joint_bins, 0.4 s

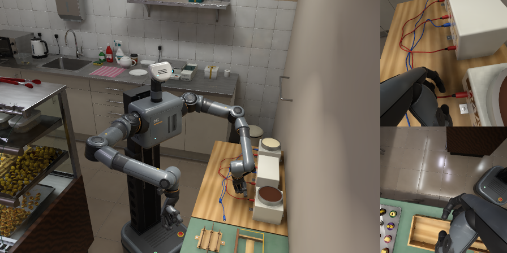R joints 72 83 -77 96 -102 71 29, 604 -343 251, 81 -10 -58, -59 -20 -78, 13, tips 17 26 108, 26 67 109, 6 44 75, -13 40 67. L joints 69 52 -89 79 -106 74 16, 574 212 66, 55 -8 -83, 67 -55 49, 13, tips 17 -26 108, 26 -67 109, 6 -44 75, -13 -40 67. Torso joints 726. Base. Camera 1265 -941 1254, -61 61 -49, 69 72 3

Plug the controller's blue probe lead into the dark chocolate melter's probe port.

128 128 128 129 128 128 129 36 128 128 128 128 128 128 128 128 128 128 128 128 144 117 116 146 110 143 94 37 128 128 128 128 128 128 128 128 128 128 128 128 128 128 128 128
